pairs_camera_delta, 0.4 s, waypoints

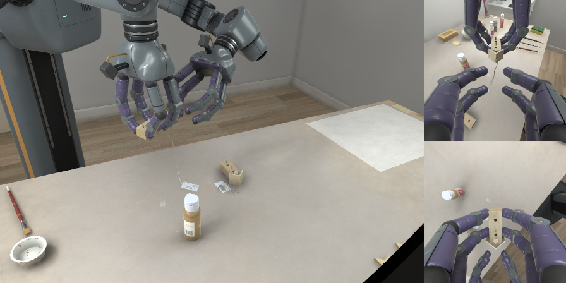R -129 -35 693, -1 85 52, -82 -31 48, 19, tips 22 -19 175, 22 20 175, -22 20 175, -22 -19 175. L -62 -74 779, -49 83 -27, -81 -32 49, 30, tips 22 25 176, 22 -25 176, -22 -25 176, -22 25 176. Camera 525, 2 -85 -52

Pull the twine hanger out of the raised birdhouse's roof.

R: position x=+0 y=+0 z=+0 rotation rx=+0.0 ry=+0.1 rz=+0.3 grip=-15 thumb thumb_x=+0 thumb_y=+29 thumb_z=-15 index index_x=+0 index_y=-41 index_z=-23 middle middle_x=+0 middle_y=-41 middle_z=-23 ring ring_x=+0 ring_y=+40 ring_z=-23 | L: position x=-5 y=+5 z=-6 rotation rx=-0.1 ry=-0.1 rz=-0.1 thumb thumb_x=+0 thumb_y=+0 thumb_z=+0 index index_x=+0 index_y=+1 index_z=+1 middle middle_x=+0 middle_y=+1 middle_z=+1 ring ring_x=+0 ring_y=+0 ring_z=+0
